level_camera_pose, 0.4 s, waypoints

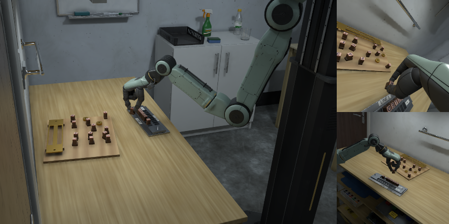R -128 685 1460, -8 99 10, -91 -11 41, 2, tips 19 40 149, 21 69 151, 8 53 79, -13 50 71. Base. Camera 774, 2 43 90, 100 -4 0
R468671615492599510409489541002t500500500i500500500m500500500r500500500 B500500500

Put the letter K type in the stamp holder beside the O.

R483671610483598508402484489000t501509498i501493497m500501497r500501497
